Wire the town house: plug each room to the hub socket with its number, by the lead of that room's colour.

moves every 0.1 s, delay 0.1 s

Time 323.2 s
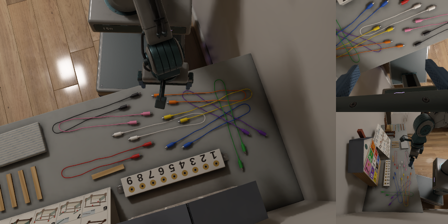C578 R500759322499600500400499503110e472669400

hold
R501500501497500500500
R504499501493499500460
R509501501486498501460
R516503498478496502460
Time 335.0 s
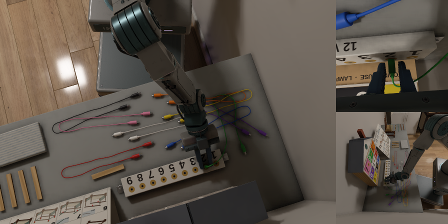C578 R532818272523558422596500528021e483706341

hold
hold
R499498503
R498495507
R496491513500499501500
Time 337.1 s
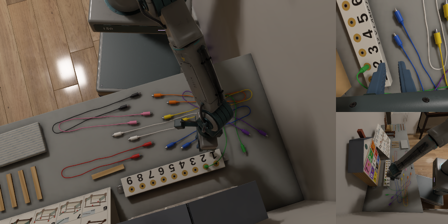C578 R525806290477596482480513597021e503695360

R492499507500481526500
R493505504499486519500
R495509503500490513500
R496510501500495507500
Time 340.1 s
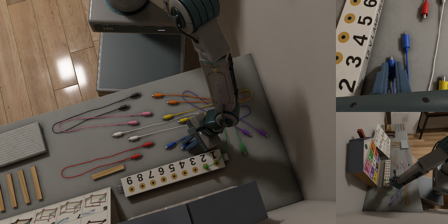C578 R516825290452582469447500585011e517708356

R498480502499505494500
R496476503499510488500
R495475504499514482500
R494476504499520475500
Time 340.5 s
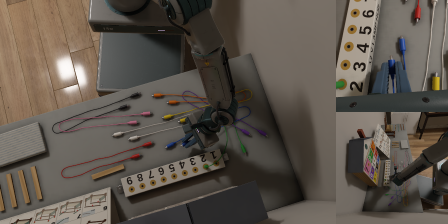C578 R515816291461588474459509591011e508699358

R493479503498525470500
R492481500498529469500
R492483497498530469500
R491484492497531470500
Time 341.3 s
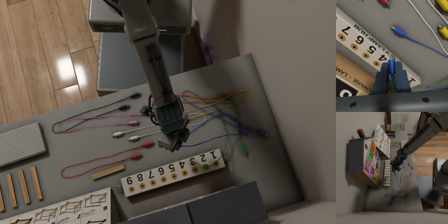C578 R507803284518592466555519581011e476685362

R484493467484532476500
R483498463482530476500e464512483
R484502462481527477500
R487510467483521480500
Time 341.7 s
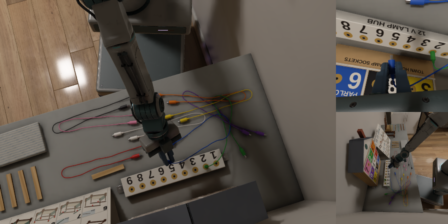C578 R500802268524570433591508541010e462689356

R490516474486516485500
R494521482490510490500e475533471
R497522489494506494500e480529476
R498518495e489521484
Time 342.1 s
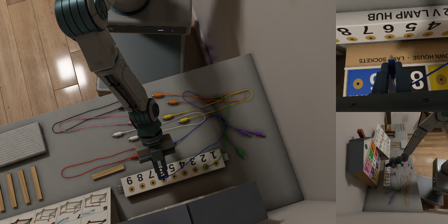C578 R497809262523558422596500528010e452701345

R500513499e497512491
hold
hold
hold
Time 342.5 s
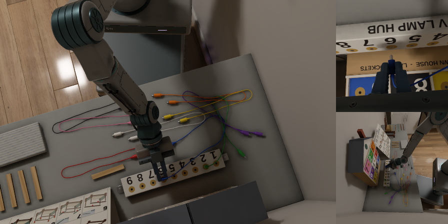C578 R497812261523558421596500528011e451704343

hold
R501502500
R501505500
R502506500
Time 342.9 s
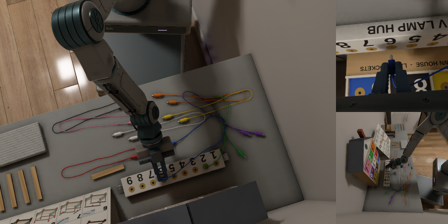C578 R498813261523558422596500528011e451705342

R501506500
R501506500
R500506500
R500509500
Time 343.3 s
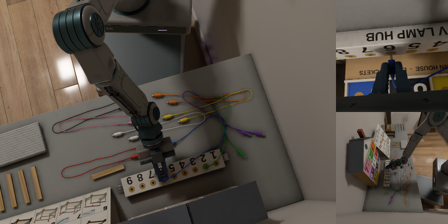C578 R498816261523558422596500528011e451707341

R500511500
R500514500
R500517500
R500518501
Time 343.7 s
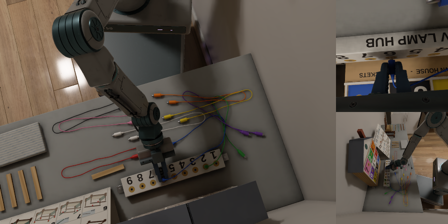C578 R498817261523555419596501528011e450710339

hold
R500510500
R500504501
R500500501
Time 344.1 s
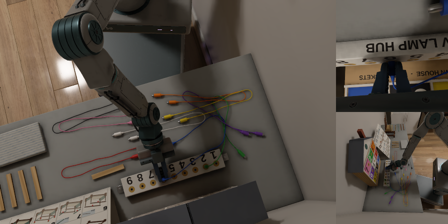C578 R498819261523556420596500528011e450711339

R500497501
R500496501
hold
hold
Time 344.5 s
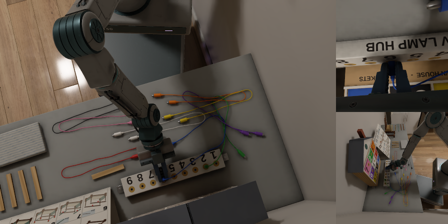C578 R498819261523558422596500528011e450709339

R500497501499500500510
R500498501
hold
hold
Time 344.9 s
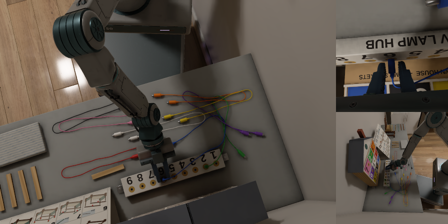C578 R498818261523558421596500528021e450709339

hold
hold
R499498503
R498496507
R497491512500499500500
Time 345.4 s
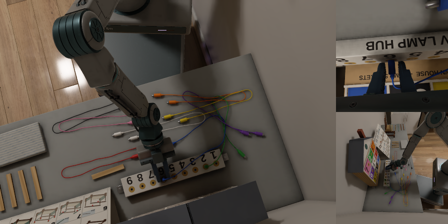C578 R498818262523558421596500528021e450708340

R497488516501498501500
R500484519502494504500e503477518
R505483522505489508500e508472522
R512483522508482513500e513470524
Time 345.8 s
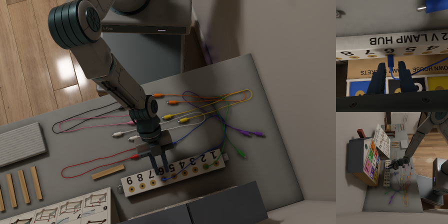C578 R497812269525560424594503534021e451700347

R517485522510476517500e518471524
R521488522512472520500e527474523
R522490523514470523500
R521491525515471526500
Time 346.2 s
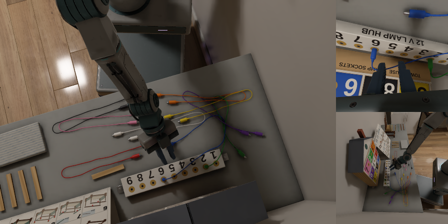C578 R505807278531577444574517565021e461689356

R519492527515472527500
R517494530514473529500
R514495531514474531500e547497514
R513495533512476533500e545501513
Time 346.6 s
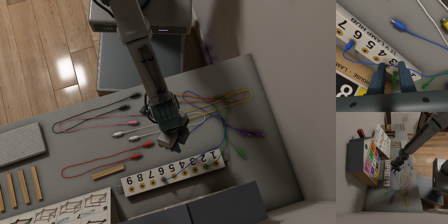C578 R512804289513595472534522591021e481685363

R512496534511477534500
R511497536509478534500
R511499535508479534500
R508503532506482531500
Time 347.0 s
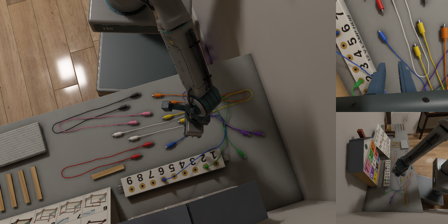C578 R517802303475595484493514599021e499687368

R505509526505485526500
R502513519503490519500
R500514512502494512500
R498513506501497506500
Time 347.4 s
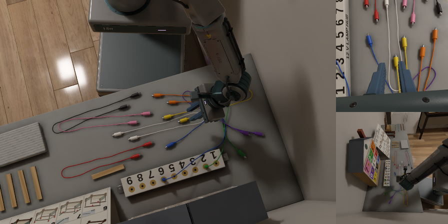C578 R519806313448583482471502596021e511693369

R497511501
hold
hold
R500500501
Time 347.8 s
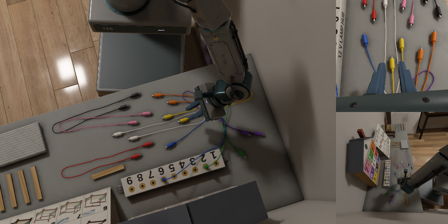C578 R518809313445582482469500595021e512694368

hold
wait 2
R499505499500500500495
R497510498
R495519497
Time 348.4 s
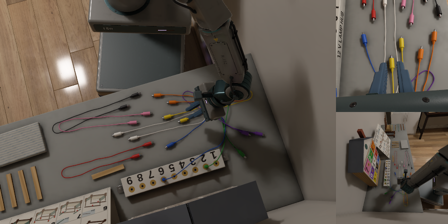C578 R518811313445582482469500595016e513695367

R493524496
R493527496
R494525497
R496521498
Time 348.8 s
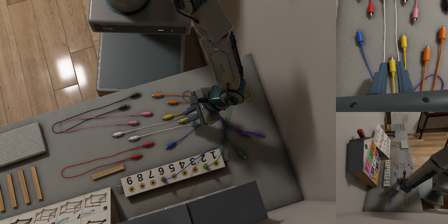C578 R515823312445582482469500595016e516701363

R497515499
R498509499
R499505500
hold
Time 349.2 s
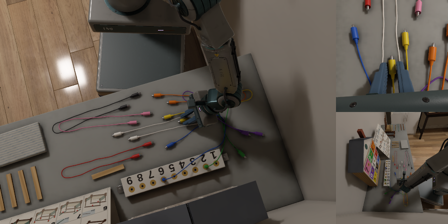C578 R514826312445582482469500595016e518704361

R500501500
R500500500500501500485
hold
hold
hold
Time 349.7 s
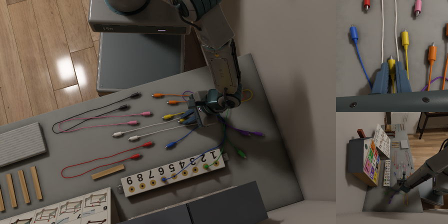C578 R514826312445582483470500595010e518704361

hold
hold
R500497499
R500492499
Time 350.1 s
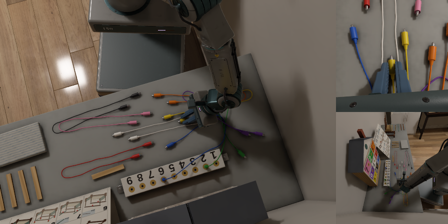C578 R514825311445582483470500595010e518704361

R501484499500501498500
R502478499501503495500e481483502
R505470495501508489500
R508466491501512482500
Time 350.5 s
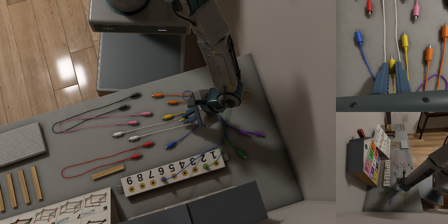C578 R516817310450586486475502597010e511698362

R512464488499516475500
R513466484497519470500
R514471480494521467500
R513476478491522466500
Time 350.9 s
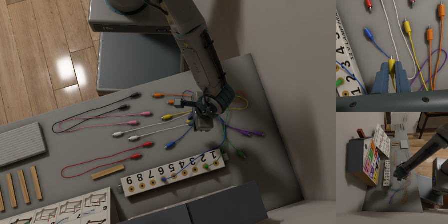C578 R521804304485598490503511599010e494687365

R512481476487522466500
R510485475484523467500
R508489473483524468500
R506492471483525470500
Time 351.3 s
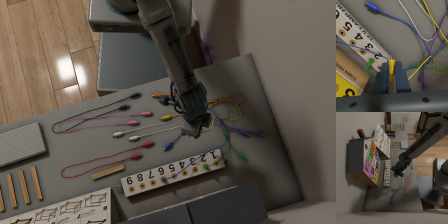C578 R525797294523592468542520588010e481681368

R503495468484527472500
R501500466486529474500
R498507465488531476500e497516475
R496514466490531480500e509521473
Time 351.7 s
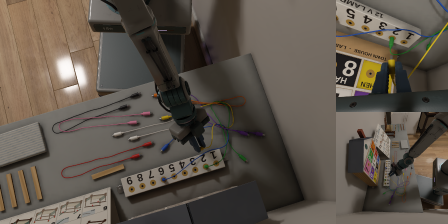C578 R525797278533569435583511554011e474685361

R497521471493526484500e514525471
R496527476495521489500e513527471
R497528485497514493500e506526473
R498526492499507497500e498523477
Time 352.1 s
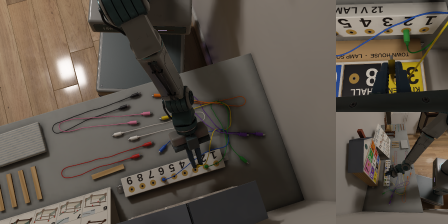C578 R524806270524561424595501531011e478696350

R499519497500503499500e496517484
R500512499e497510490
Re499505496
R500502501
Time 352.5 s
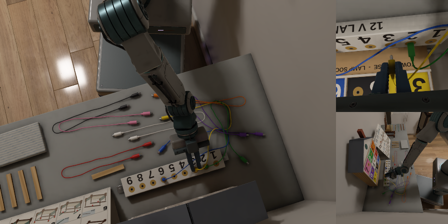C578 R524812269522560423596500528011e476700345

hold
hold
R500502500
R500505500
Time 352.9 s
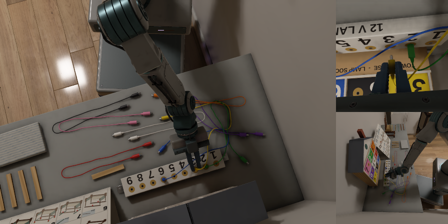C578 R524812269522560424596500528011e476701345

R500508500
R500510500
R500512500
R499513500
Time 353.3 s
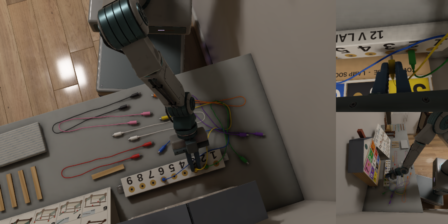C578 R524816269522560424596500528011e476704342

R499513500
R499518501
R500517501
R500514501
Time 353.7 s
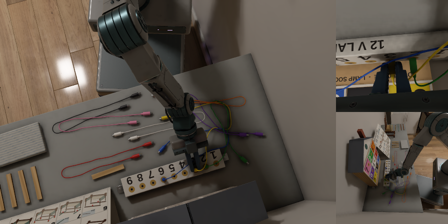C578 R524818269523558421596500528011e476707340

R500510501
R500506501e504498502
R500501501e503495504
R500498501e502494504
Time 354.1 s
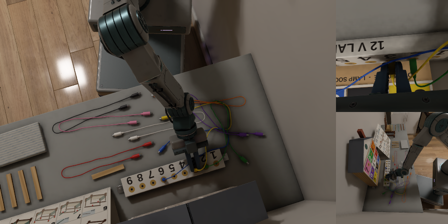C578 R524818269522559423596500528011e477706340

R500497501e500496503
Re500498502
hold
hold
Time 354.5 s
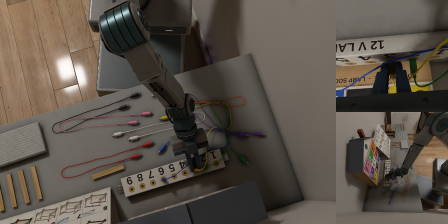C578 R523818269522561424596500528011e477705341

R500498500499500500510
R500499500
hold
R499502501
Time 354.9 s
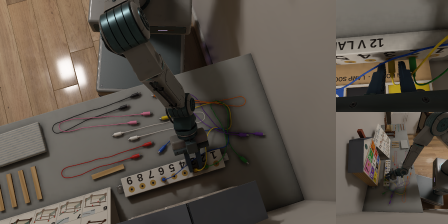C578 R524818269522560423596501528021e477705341

hold
hold
hold
R499498503
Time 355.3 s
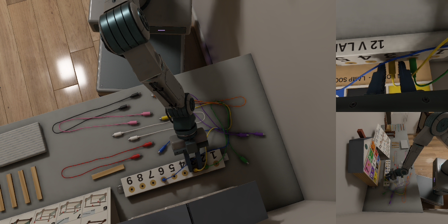C578 R523818269522560423596500528021e477705341

R498495506
R496491511500499500500
R495488515501498501500
R493486518503494503500
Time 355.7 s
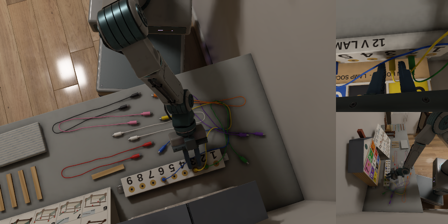C578 R522815274523561424596501529021e475701344

R492486519506489506500
R489488518509483510500
R487491517511477514500
R483493516513472518500
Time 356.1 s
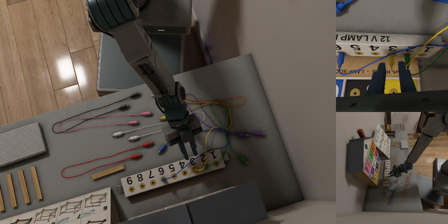C578 R518810281530572437586508551021e470692352

R479494515514469521500
R475494515514469523500
R473495515514470525500
R471495515513472528500e516493509
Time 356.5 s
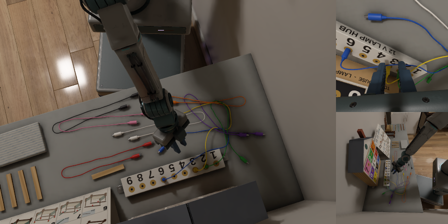C578 R509808287525591466552517584021e469687358

R469494514512474530500e522495507
R466494514511476533500e527498507
R465494513509477534500e530500506
R464493512508479535500e531502505
